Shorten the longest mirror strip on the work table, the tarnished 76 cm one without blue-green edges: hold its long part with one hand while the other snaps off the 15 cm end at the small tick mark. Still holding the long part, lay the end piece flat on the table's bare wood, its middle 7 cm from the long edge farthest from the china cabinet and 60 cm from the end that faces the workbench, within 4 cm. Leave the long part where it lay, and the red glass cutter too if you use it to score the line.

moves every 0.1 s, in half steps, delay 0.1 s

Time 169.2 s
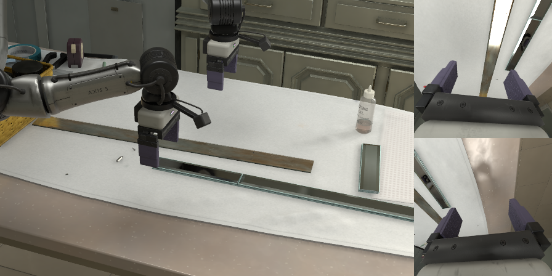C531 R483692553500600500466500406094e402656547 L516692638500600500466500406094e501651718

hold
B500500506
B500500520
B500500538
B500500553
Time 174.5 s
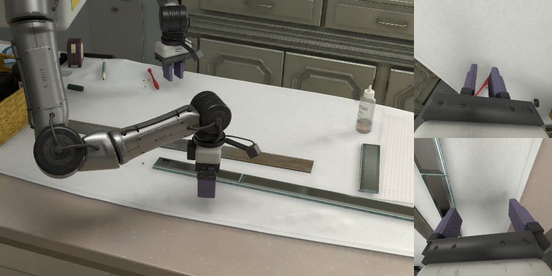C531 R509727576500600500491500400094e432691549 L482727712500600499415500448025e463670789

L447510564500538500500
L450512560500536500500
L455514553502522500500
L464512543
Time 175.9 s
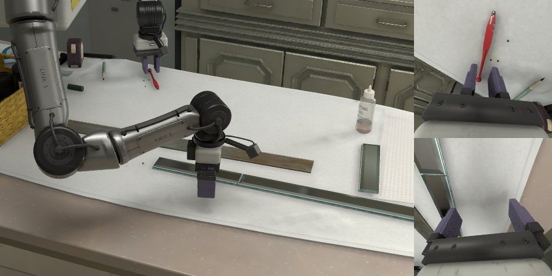C531 R509727576500600500491500400094e432691549 L466733732500600500404500472025e447654804

L501510506
L501510504
L500512502
L500512500
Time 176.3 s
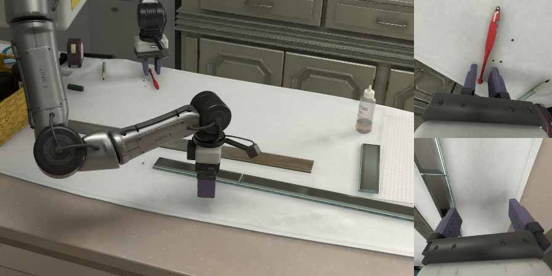C531 R509727576500600500491500400094e432691549 L466735733500600500404500472025e447655805

L500512498
L500510498
L500508500
L500506500
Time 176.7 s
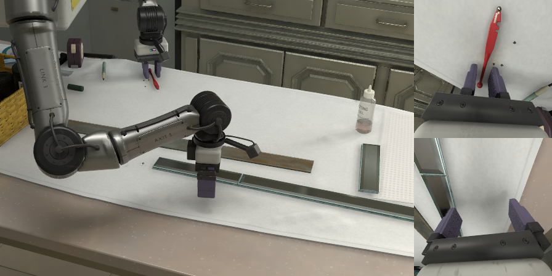C531 R509727576500600500491500400094e432691549 L466737732500600500404500472025e447656804

L500506500
L500504500
L500500500
hold
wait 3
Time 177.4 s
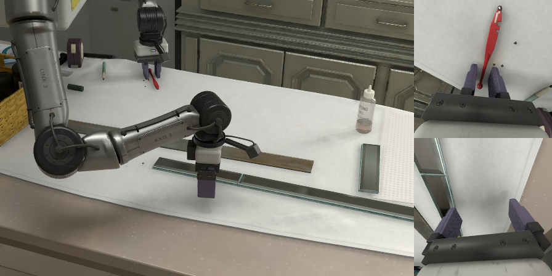C531 R509727576500600500491500400094e432691549 L466737732500600500404500472025e447656804

hold
L500502500
L500504500500500500490
L500504500500500500490
L500502500500500500490
hold
L500504500500500500492
L500504500500500500492
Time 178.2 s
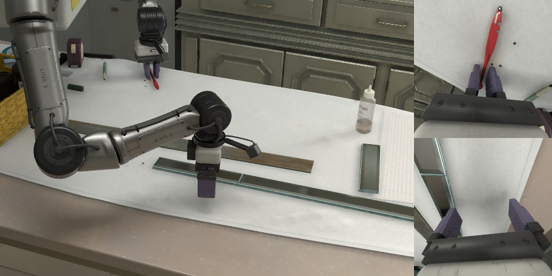C531 R509727576500600500491500400094e432691549 L466738732500600500404500472016e447656804

L500502500500500500492
hold
hold
hold
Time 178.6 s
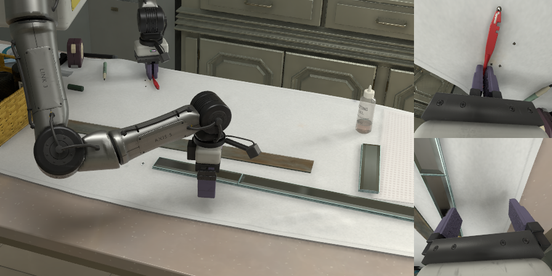C531 R509727576500600500491500400094e432691549 L466738732500600500404500473006e447656804

hold
hold
hold
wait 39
L500496500
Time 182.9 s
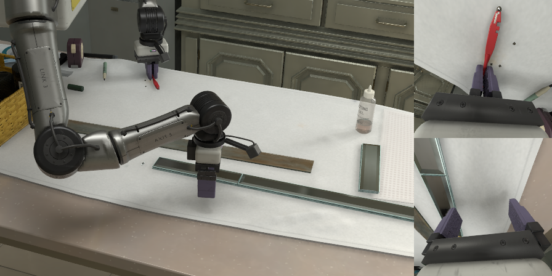C531 R509727576500600500491500400094e432691549 L466738732500600500404500473006e447656804

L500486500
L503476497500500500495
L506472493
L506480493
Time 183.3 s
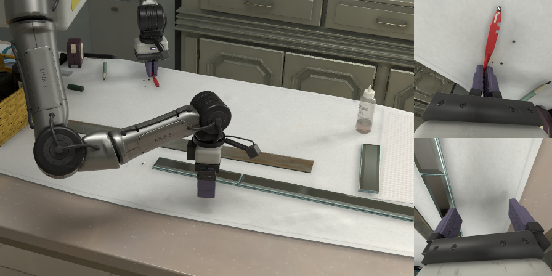C531 R509727576500600500491500400094e432691549 L466735732500600500404500472006e447655804

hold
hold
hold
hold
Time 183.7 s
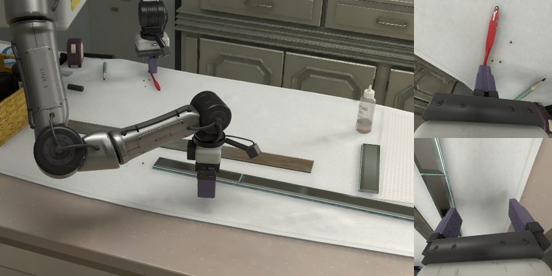C531 R509727576500600500491500400094e432691549 L467732731500600500404500473000e447655804

hold
hold
L500500500500500500517
hold
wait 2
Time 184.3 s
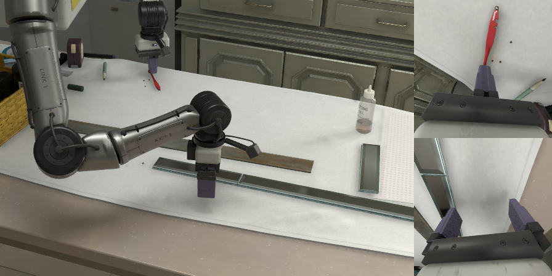C531 R509727576500600500491500400094e432691549 L467732731500600500404500473000e447655804

hold
hold
L500508500
L498522502
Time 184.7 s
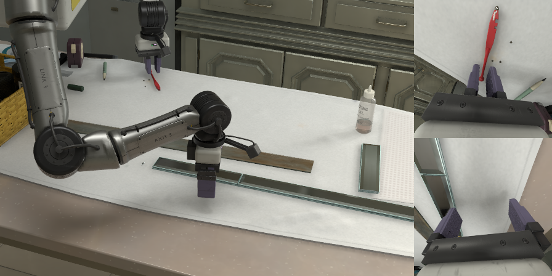C531 R509727576500600500491500400094e432691549 L467732731500600500404500473017e447655804

L495528503
L498524502
L500514500
hold
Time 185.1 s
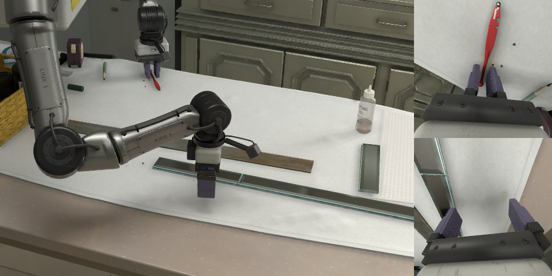C531 R508727576500600500491500400094e432691549 L466737731500600500404500473017e447657803

hold
L500502500500500500492
L500502500500500500492
L500502500500500500492
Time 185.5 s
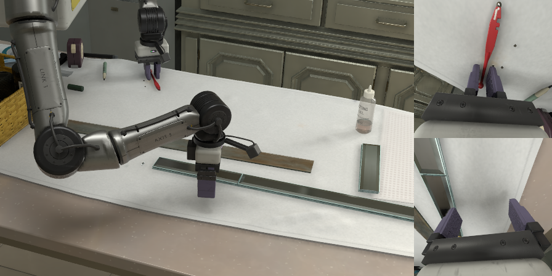C531 R509727576500600500491500400094e432691549 L466738731500600500404500473017e447657803

hold
L500502500500500500494
hold
L500502502
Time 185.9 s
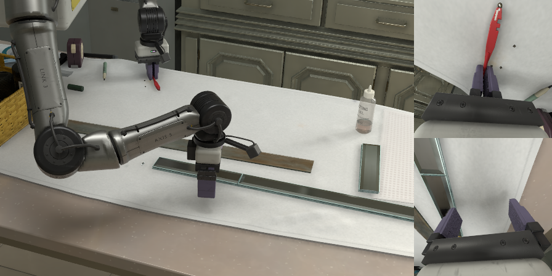C531 R509727576500600500491500400094e432691549 L466738731500600500404500473006e447657803

hold
hold
hold
hold
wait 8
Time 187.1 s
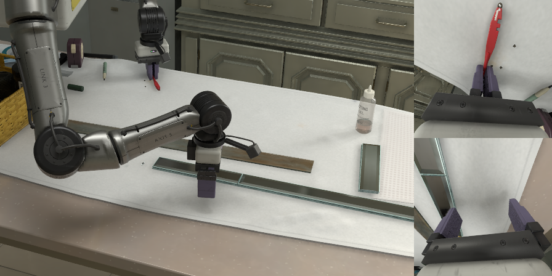C531 R509727576500600500491500400094e432691549 L466738731500600500404500473006e447657803

hold
hold
hold
hold
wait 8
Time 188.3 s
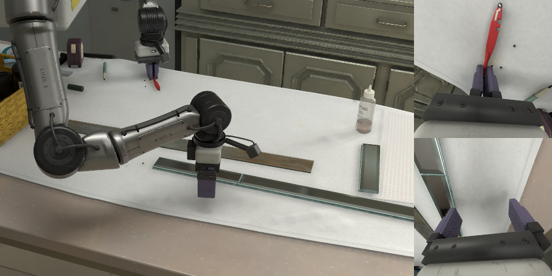C531 R509727576500600500491500400094e432691549 L466738731500600500404500473006e447657803

hold
hold
hold
hold
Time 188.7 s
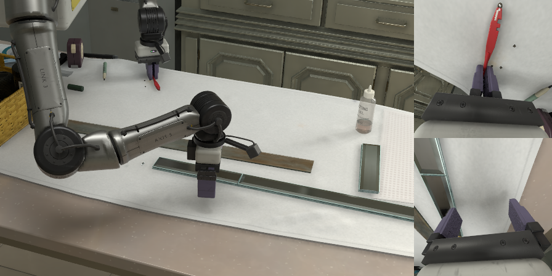C531 R509727576500600500491500400094e432691549 L466738731500600500404500473006e447657803

hold
hold
hold
hold
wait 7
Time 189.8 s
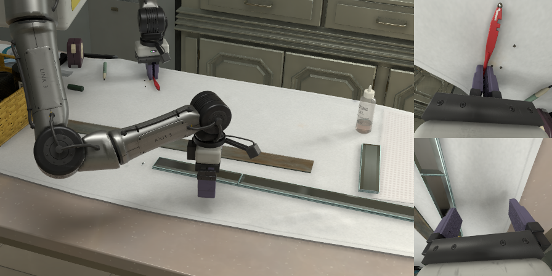C531 R509727576500600500491500400094e432691549 L466738731500600500404500473006e447657803

hold
hold
hold
hold
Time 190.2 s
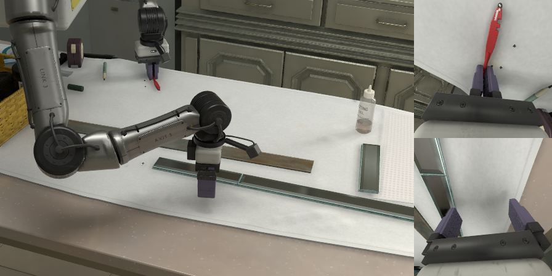C531 R509727576500600500491500400094e432691549 L466738731500600500404500473006e447657803

hold
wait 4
L500500502
L500498502
hold
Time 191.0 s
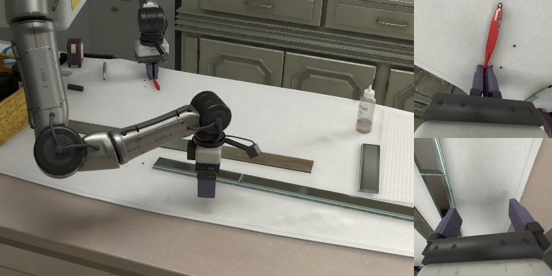C531 R509727576500600500491500400094e432691549 L466737731500600500404500473006e447657803

hold
hold
L500496500
L500494500
